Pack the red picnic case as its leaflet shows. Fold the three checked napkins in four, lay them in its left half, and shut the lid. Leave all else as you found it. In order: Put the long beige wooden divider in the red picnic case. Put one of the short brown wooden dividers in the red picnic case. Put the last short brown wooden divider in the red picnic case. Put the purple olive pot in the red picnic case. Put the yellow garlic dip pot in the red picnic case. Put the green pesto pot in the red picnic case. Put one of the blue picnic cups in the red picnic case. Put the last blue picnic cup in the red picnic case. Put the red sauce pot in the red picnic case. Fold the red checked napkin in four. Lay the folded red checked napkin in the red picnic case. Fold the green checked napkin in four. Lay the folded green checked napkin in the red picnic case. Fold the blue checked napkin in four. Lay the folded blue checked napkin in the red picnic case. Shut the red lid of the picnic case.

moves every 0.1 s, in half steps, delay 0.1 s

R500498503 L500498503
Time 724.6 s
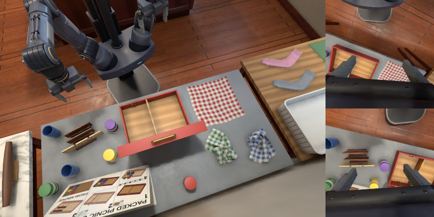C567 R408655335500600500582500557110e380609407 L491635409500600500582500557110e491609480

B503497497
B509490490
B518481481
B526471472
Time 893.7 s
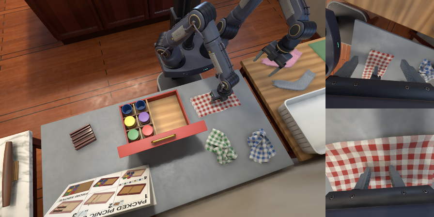C567 R580728357500600500595500531042e541621404 L630680383484598494553504415099e628610463

hold
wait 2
R497502500
R499504502
R499506502
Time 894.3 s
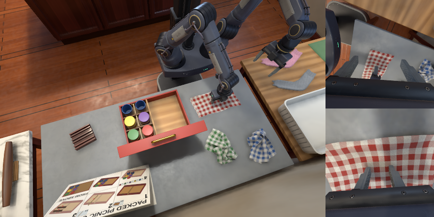C567 R580729357500600500595500531042e541621404 L630680383484598494553504415099e628610463

R499504502
R497504500
R497506500500498500494
hold
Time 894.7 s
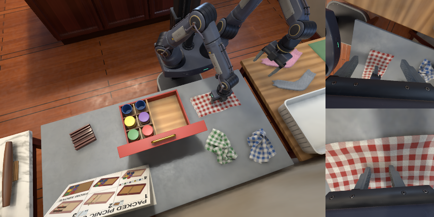C567 R580730357500600500595500531042e542621404 L630680383484598494553504415099e628610463

R499504502500500500500
hold
hold
R496504502
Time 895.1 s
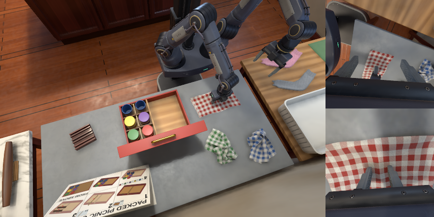C567 R580730357500600500595500531036e542621404 L630680383484598494553504415099e628610463

R496504502500500500494
hold
hold
hold
R498504503500500500495
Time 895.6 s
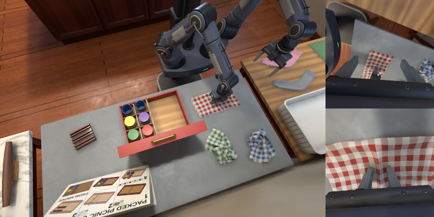C567 R580730357500600500595500531031e542621404 L630680383484598494553504415099e628610463

hold
hold
hold
R498504503500500500494
hold
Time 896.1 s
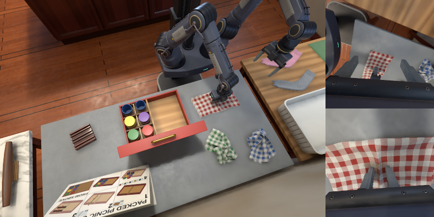C567 R580730357500600500595500531021e542621404 L630680383484598494553504415099e628610463

hold
hold
R498504503500500500494
hold
hold
